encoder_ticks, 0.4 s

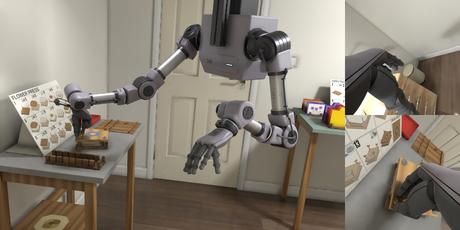R joints 41 8 46 -14 -103 126, 551 -421 75, 13 15 -98, -68 -71 -20, 15, tips 15 32 124, 22 61 126, 5 61 125, -11 40 66, -27 37 60. L joints -14 11 133 0 -69 0, 419 324 180, 23 18 -96, -97 9 -22, 96, tips 15 12 123, 26 -105 124, 5 -106 125, -16 -106 122, -40 -102 103. Torso joints 545. Base. Camera 1037 985 606, -57 -77 -28, -81 58 6
2511,2143,2576,1888,872,3480,15,15,32,124,22,61,126,5,61,125,-11,40,66,-27,37,60,1886,2174,3566,2044,1264,2047,96,15,12,123,26,-105,124,5,-106,125,-16,-106,122,-40,-102,103,545,0,0,2048

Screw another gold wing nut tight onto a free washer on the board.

2465,2142,2679,1852,886,3305,15,16,33,124,22,63,126,5,62,125,-11,40,66,-27,37,60,1888,2174,3566,2044,1263,2047,96,15,12,123,26,-105,124,5,-106,125,-16,-106,122,-40,-102,103,545,0,0,2048
